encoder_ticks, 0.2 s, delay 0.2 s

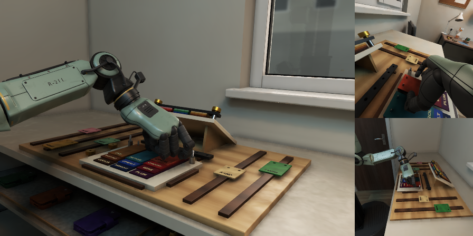R joints 24 0 106 -35 -82 89, 484 -303 43, 35 -12 -93, -32 -95 1, 31, tips 21 22 131, 22 90 132, 8 54 78, -14 51 69. Torso joints 683. Camera -167 -533 277, 93 31 -20, 32 -95 3
2319,2051,3250,1644,1113,3063,31,21,22,131,22,90,132,8,54,78,-14,51,69,683

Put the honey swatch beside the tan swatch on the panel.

2319,2050,3239,1643,1122,3069,32,21,21,132,21,92,134,8,52,88,-13,49,78,688
